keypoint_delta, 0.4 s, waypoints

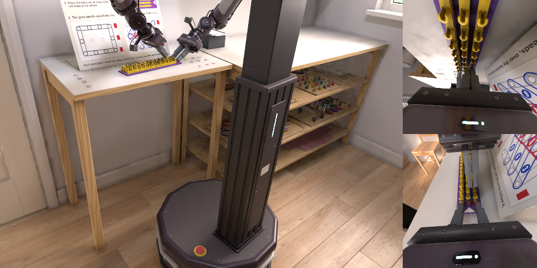R -86 397 1327, -58 57 -58, -71 -1 71, 27. L -134 373 1294, 47 74 48, -71 0 71, 2. Base. Camera 1216, 3 51 86, 100 -7 0

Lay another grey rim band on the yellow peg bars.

R502509496503505503503505503 L483496500495502504502502498 B499500500
